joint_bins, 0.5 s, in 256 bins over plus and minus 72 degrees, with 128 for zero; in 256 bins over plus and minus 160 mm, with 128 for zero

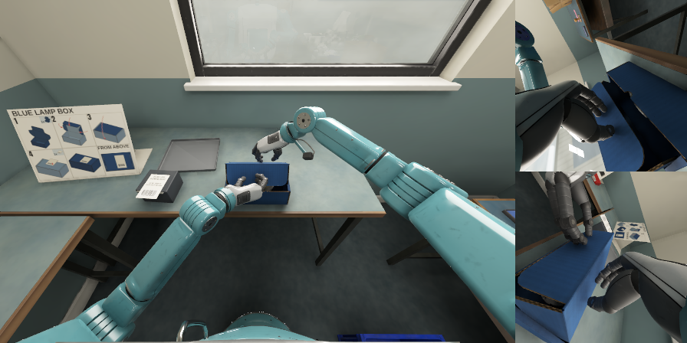R joints 72 17 -62 66 79 -60 -58, 611 -35 154, 34 0 -94, 1 100 1, 29, tips 15 24 125, 21 69 126, 4 69 125. L joints 17 14 -35 116 15 -42 -73, 513 24 150, 94 -1 -34, 1 100 0, 29, tips 15 -25 124, 21 -69 126, 4 -69 125. Torso joints 341. Base. Head 0 46. Camera 137 0 578, 69 0 -72, 0 -100 0

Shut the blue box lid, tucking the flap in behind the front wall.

127 129 128 130 127 128 129 79 128 128 128 128 128 127 128 128 128 131 128 127 119 131 135 127 81 128 128 128 128 128 128 128 128 128 128 128 128 128 128 128
